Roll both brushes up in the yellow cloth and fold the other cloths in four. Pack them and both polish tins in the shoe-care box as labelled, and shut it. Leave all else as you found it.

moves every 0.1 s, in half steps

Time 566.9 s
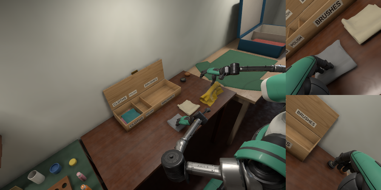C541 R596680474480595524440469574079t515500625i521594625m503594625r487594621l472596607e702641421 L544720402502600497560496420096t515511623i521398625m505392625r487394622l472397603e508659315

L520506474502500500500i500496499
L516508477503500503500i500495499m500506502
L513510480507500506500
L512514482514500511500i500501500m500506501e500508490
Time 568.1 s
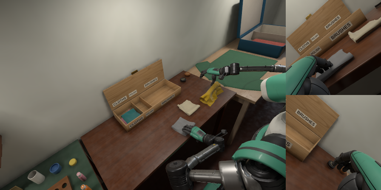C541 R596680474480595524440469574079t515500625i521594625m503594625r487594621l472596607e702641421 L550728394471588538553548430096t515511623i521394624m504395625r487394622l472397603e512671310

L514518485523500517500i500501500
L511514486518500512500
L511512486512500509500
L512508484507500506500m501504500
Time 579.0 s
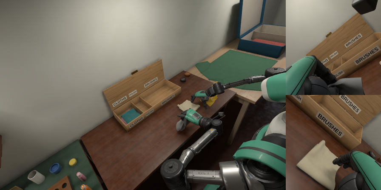C541 R575709441500600499434501575096t515489623i521600626m504605625r487606622l472603603e677653430 L539689401463581545552559438000t514462625i518446626m503448626r488453621l473412610e507662306

R487526485495500495500 L467478511497502497500
R489526487497498495500 L463478510497502497500
R491526488497498497500 L461478508497504497500e487472476
R494526492 L461478508497504497500e487470475
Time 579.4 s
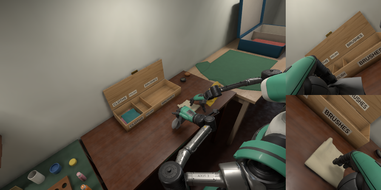C541 R573714439503600497433505574096t515489623i521600626m504605625r487606622l472603603e673656430 L532685402465583544551556435000t514462625i518446626m503448626r488453621l473412610e505657302

R493526494498500500500 L460480505495502497500
R493524496498500498500 L460480505495502495500
R497526495 L458484505495502495500
R497522497 L458484505495504497500
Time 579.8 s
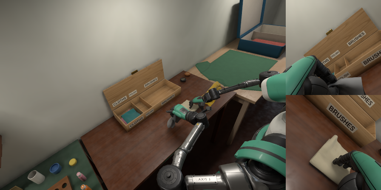C541 R572719438505600495433507574096t515489623i521600626m504605625r487606622l472603603e671658430 L524681403468585542552552433000t514462625i518446626m503448626r488453621l473412610e503652297

R497516497 L462482506495504497500
R498508500 L464484506495502497500
R502504498 L466486505497502497500
R505504495498500500500 L470488504497502497500
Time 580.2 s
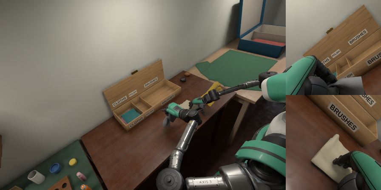C541 R571721437504600496433506574096t515489623i521600626m504606625r487606622l472603603e670659430 L516678404471587539552549429000t514462625i518446626m503448626r488453621l473412610e502649293

R506504491i500506498 L472486504
R509504488i500506498 L481490504498500498500
R514504483i500506498m501497500
R519504478500500500500i500504499 L500498500
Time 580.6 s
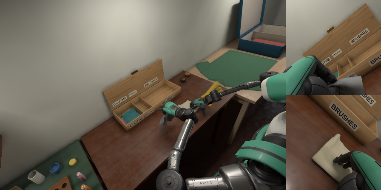C541 R573722435504600496433506574096t515489623i521605625m504608625r487606622l472603603e672659429 L513677405473588538552547429000t514462625i518446626m503448626r488453621l473412610e502648292

R522504474i500501500
R522502474m500496501e516494500
R523502472e516494500
R523504472500500500500e517496498
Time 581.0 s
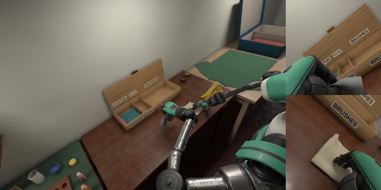C541 R577722430503600496433505574096t515489623i521604625m504606625r487606622l472603603e675659429 L513677405473588538552547429000t514462625i518446626m503448626r488453621l473412610e502648292

R523504472m500496501
R520504474500500500500
R520504476500500500500
R517506479502500502500m500497501
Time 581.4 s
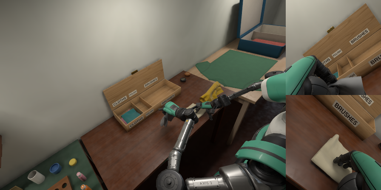C541 R581722425502600498433503574096t515489623i521604625m504605625r487606622l472603603e679659428 L513676405473588538552547429000t514462625i518446626m503448626r488453621l473412610e502648292

R517508481505500505500
R514512483510500509500
R514514483515500514500
R514518483520500519500m499497501
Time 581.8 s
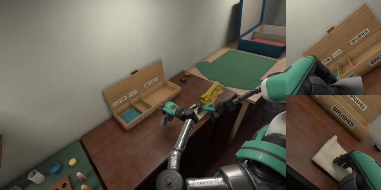C541 R583724422494600507433490574096t515489623i521604625m504605625r487606622l472603603e683660426 L513677405473588538552547429000t514462625i518446626m503448626r488453621l473412610e502648292

R514520485524500522500
R514522485527502525500
R514524485529500525500m500497501
R514524483531500528500e512528482
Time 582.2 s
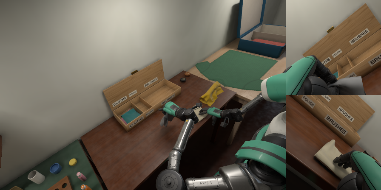C541 R585727420477594527437465569096t515489623i521604625m504605626r487606622l472603603e688665423 L513677405473588538552547429000t514462625i518446626m503448626r488453621l473412610e502648292

R512524484529500527500i501502499
R512522484527500525500
R512520484524500520500
R512518484519500517500i500503499m500498500
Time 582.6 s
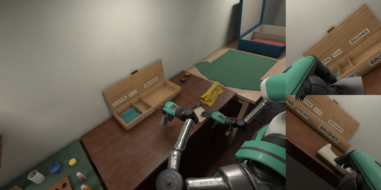C541 R587731418462582543445443561096t515489623i521603625m504605626r487606622l472603603e689671419 L513676405473588538552547429000t514462625i518446626m503448626r488453621l473412610e502648292

R511514486513500513500
R511510486508500508500i500503499
R512506484m500497500
R512504482502500502500
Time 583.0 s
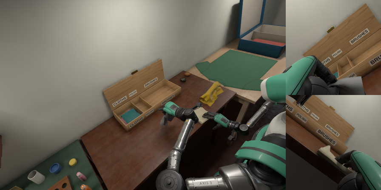C541 R589732415458577547448437557096t515489623i521606624m504606625r487606622l472603603e689674417 L513677405473588538552547429000t514462625i518446626m503448626r488453621l473412610e502648292

R515502481i500499500
R515502481
R514502483500500500500
R513502487
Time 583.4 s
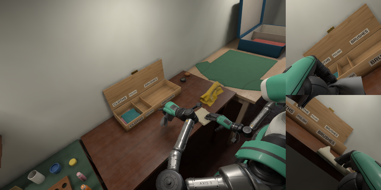C541 R592732412457576548449435557096t515489623i521604625m504605625r487606622l472603603e691675416 L513676405473588538552547429000t514462625i518446626m503448626r488453621l473412610e502648292

R511504488
R508504492
hold
Rm501497500
Ri500502499
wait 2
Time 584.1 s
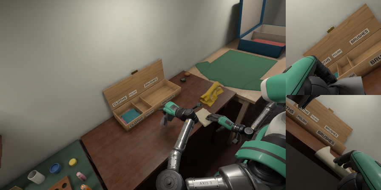C541 R593732410457576548449435557096t515489623i521604625m504605625r487606622l472603603e691675415 L513677405473588538552547429000t514462625i518446626m503448626r488453621l473412610e502648292

R500496500500502498500
R498488500500506498500i500502499
R494480501498510500500m500498501
R491476502498510502500m499501500e485504505
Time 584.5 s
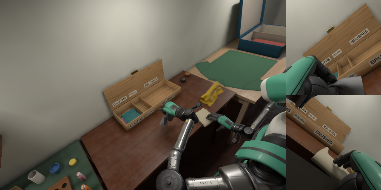C541 R592730410459577550451436559096t515489623i521602625m505603625r487606622l472603603e690676415 L513677405473588538552547429000t514462625i518446626m503448626r488453621l473412610e502648292

R491478504500510500500i500503499m499502500e485502505
R491482504m500502500
R490490508500504500500m500502500
R489496514
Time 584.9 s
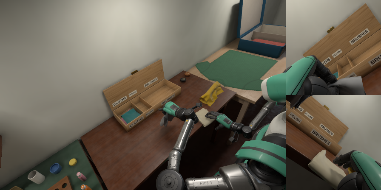C541 R590726412461577551454436561096t515489623i521603625m504605625r487606622l472603603e688676416 L513676405473588538552547429000t514462625i518446626m503448626r488453621l473412610e502648292

R484498523
R482498527
R479500530
R479500530t500501500i500501500r500499500
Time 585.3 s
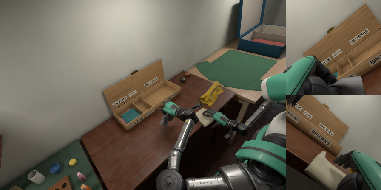C541 R586727417462577551454436561096t515489623i521603625m504605625r487606622l472603603e686676417 L513677405473588538552547429000t514462625i518446626m503448626r488453621l473412610e502648292

R479500528m500499500
R482498527m500501500
R487498520m500499500
R493498513
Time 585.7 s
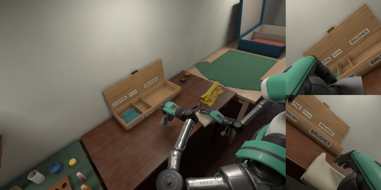C541 R583726422462577551454436561096t515490623i521604625m504605625r487605622l472603603e685675418 L513677405473588538552547429000t514462625i518446626m503448626r488453621l473412610e502648292

R497500505
hold
hold
Rt500501501i500499500m500499500r500499500l500499501
hold
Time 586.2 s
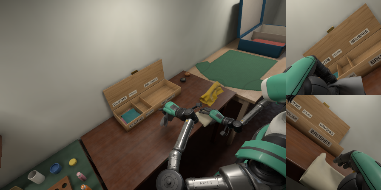C541 R583727423461577551454436561096t515490623i521603625m504604625r487605622l472603603e685675418 L513677405473588538552547429000t514462625i518446626m503448626r488453621l473412610e502648292

R500498498t500504501i500497500m500498500r500497500l500498501
Rt500505501i500498501m500499500r500493500l501496502
R500496498t500510502i500495501m500498500
R503496497t500504500i500496500m500496500r500497500l500499500
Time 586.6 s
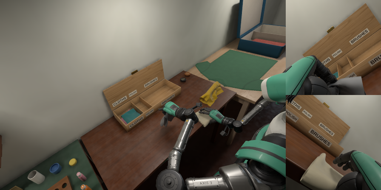C541 R583726423461577551454436561092t515495625i521600626m504603625r487598622l472599605e685675418 L513677405473588538552547429000t514462625i518446626m503448626r488453621l473412610e502648292

R503496497m500495500r500497500l500499501
R503496497i500498499m500495500r500497500e499496506
R503496497t500502499i500496500m500495500r500495500l500498501
R502496498t500500499i500495500m500495500r500496500l500495502
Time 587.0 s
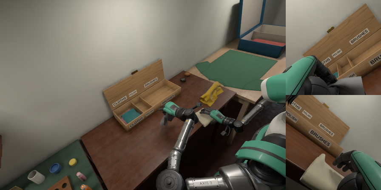C541 R583726422461577551454436561084t515498625i521596625m504597625r487596622l472598605e685675419 L513677405473588538552547429000t514462625i518446626m503448626r488453621l473412610e502648292

R503496497t500503500i500495500m500495500r500495500l500497501
R503496497t500504500i500495500m500495500r500496500l500495502
R503496495i500495500m500495500r500495500l500494502
R503498497t500504500i500495500m500495500r500496500l500494502
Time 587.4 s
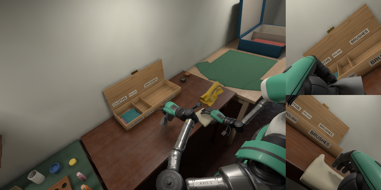C541 R584725421461577551454436561073t515502625i521589625m504590625r487589622l472592608e685675419 L513676405473588538552547429000t514462625i518446626m503448626r488453621l473412610e502648292

R503498497t500506500i500495500m500495500r500495500l500494501
R505496495t500504500i500496500m500495500r500495500l500496501
R505496495t500506500i500495500m500495500r500495500l500494500
R503496495i500495500m500495500r500495500
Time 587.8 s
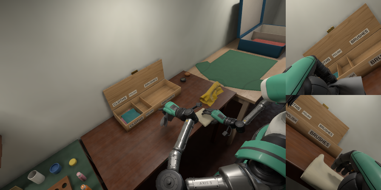C541 R584724420462577551454436561063t515506625i521584625m504585625r487584621l472586609e686674418 L513677405473588538552547429000t514462625i518446626m503448626r488453621l473412610e502648292

R503496495t500506500i500495500m500495500r500495500l500496500
R503496495i500495500m500495500r500495500l500497500
R503496495t500506500i500495500m500495500r500495500l500494500
R503496495i501495500m500495500r500495500
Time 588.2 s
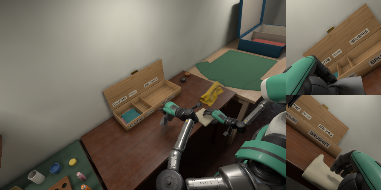C541 R585724419461577551454436561051t515512625i520577625m504579625r487578622l472580609e686674418 L513677405473588538552547429000t514462625i518446626m503448626r488453621l473412610e502648292

R503496495t500506500i501495500m500495500r500495500l500495500
R505498495i500496500m500495500r500495500l500496500
R503498495t500507500i500495500m500495500r500495500l500495500
R503496495i500496500m500495500r500496500
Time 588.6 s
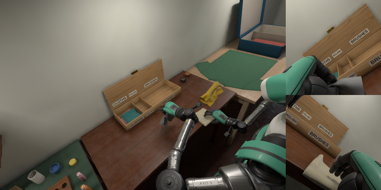C541 R586723418462577551454436561037t515519625i521571625m504572625r487571622l472573609e687674418 L513677405473588538552547429000t514462625i518446626m503448626r488453621l473412610e502648292

R503496497t500507500i500495500m500495500r500495500l500495500
R503498497i500495500m500495500r500495500l500496500
R503498495t500505500i500495500m500495500r500495500l500495500
R503496495t500505500i500495500m500495500r500495500l501495500
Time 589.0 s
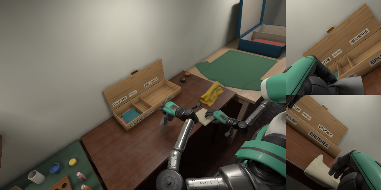C541 R587722417461577551454436561025t515526625i521565625m504566625r487565622l472568609e687674418 L513677405473588538552547429000t514462625i518446626m503448626r488453621l473412610e502648292

R505496495t500505500i500495500m500495500r500495500l501495500
Rt500505500i500495500m500495500r500495500l500495500
R503498495t500505500i500495500m500495500r500495500l500495500
R503496497t499506500i500495500m500495500r500495500l500495500
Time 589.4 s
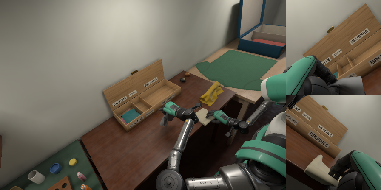C541 R587722417461577551454436561013t516531625i521559626m504560625r487559622l472561609e688674418 L513677405473588538552547429000t514462625i518446626m503448626r488453621l473412610e502648292

R503496497t499506500i500494500m500495500r500495500l500495500
R502498498t500506500i500494500m500495500r500495500l500495500
Rt500506500i500494500m500495500r500495500l500495500
Rt500506500i500494499m500495500r500495500l500495500
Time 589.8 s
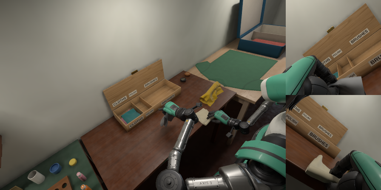C541 R588722416461577551454436561001t515537625i521554626m504554626r487553622l472555609e688674418 L513677405473588538552547429000t514462625i518446626m503448626r488453621l473412610e502648292

Rt500508499i500493498m500494499r500495500l500495500
Rt500507499m500493499r500495500l500495500
R500498498t501511497m500497498
Rt502519493i498489496m500495497
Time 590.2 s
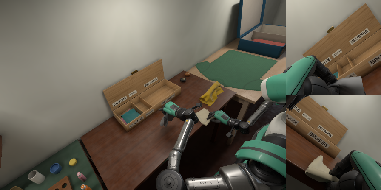C541 R588722416461577551454436561000t515537626i522552626m504551627r487548622l472550609e688674418 L513677405473588538552547429000t514462625i518446626m503448626r488453621l473412610e502648292

Rt503528489i497485494m500493496
Rt503528489i497484494
Rt503527489m501492496
hold
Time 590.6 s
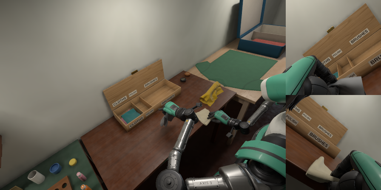C541 R588721416461577551454436561000t513538626i517553626m503552626r487547622l472549609e688674418 L513677405473588538552547429000t514462625i518446626m503448626r488453621l473412610e502648292

hold
hold
R500494502 L495498497
R498488502 L490498491
R497480503 L486498489
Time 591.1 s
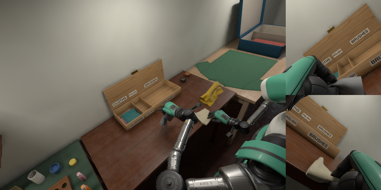C541 R588720416461577551454436561000t513538626i516553626m504551626r487547622l472549609e688674418 L512676404473588538552547429000t514462625i518446626m503448626r488453621l473412610e502648290

R498478502 L487498487498502502500e500488484
R498474502 L484496488
R495472503 L483496486500500500500
R495470505498500498500 L481498485
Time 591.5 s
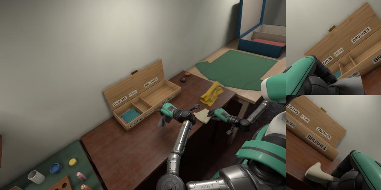C541 R587716417462577551454436561000t513538626i516553626m504551626r487547622l472549609e688672418 L509676402472588538551547428000t514462625i518446626m503448626r488453621l473412610e502646286

R495470505 L481498483
R495468505e498484510 L479496483
R495468505 L479496483
R493468505498500500500 L477496483500502500500
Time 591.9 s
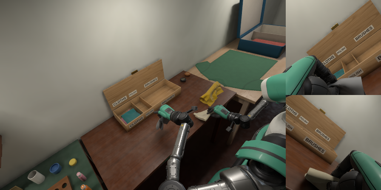C541 R586709418462577551453437562000t513538626i516553626m504551626r487547622l472549609e688670420 L505675398473588538552547428000t514462625i518446626m503448626r488453621l473412610e502645281

R490470506497500497500 L478498481
R486466507497498497500 L477496483
R482464506495498497500 L477494483
R480462506493498496500 L475494482
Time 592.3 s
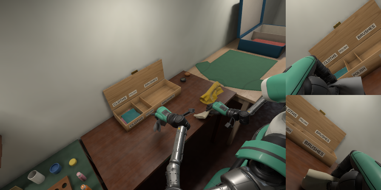C541 R584704419463579549452439563000t513538626i517553626m504551626r487547622l472549609e687668422 L501675395473588538551547428000t514462625i518446626m503448626r488453621l473412610e503644276

R478462507493498494500 L478496481
R478464507493496494500 L478496481
R478466505493496494500 L479496483
R479468503493498494500e476486515 L479496483
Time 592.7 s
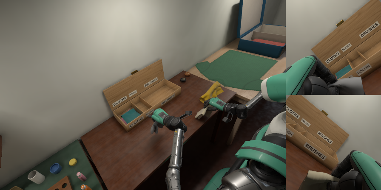C541 R579697420466583544449444565000t513538626i517553626m504551626r487547622l472549609e684666424 L496674391473588538551547428000t514462625i518446626m503448626r488453621l473412610e504643271

R480472499493498494500 L479496483
R478474497493498494500 L481496485
R477478495491498494500 L483496486500502500500
R472478489491498494500 L483498486
